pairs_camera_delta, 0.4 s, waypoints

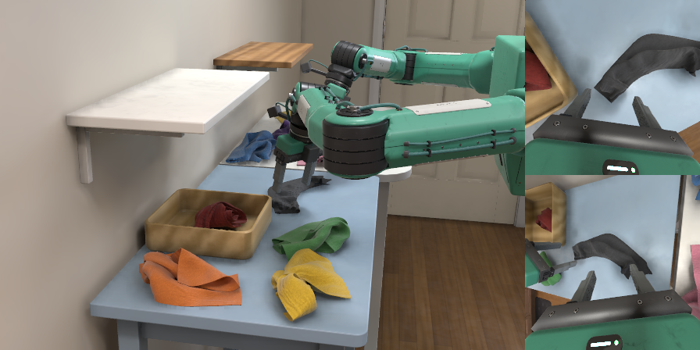R 138 -109 1600, -39 92 1, -3 -2 100, 64. L 68 18 1444, -18 86 48, 78 -18 60, 79. Base. Camera 1328, 1 -95 -31

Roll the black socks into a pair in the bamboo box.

R: position x=+11 y=-36 z=-18 rotation rx=-2.5 ry=-16.9 rz=+6.5 | L: position x=-9 y=+8 z=+5 rotation rx=-3.0 ry=+22.3 rz=+5.6 grip=+4 | base forward=+0 left=+0 turn_left=+0.0
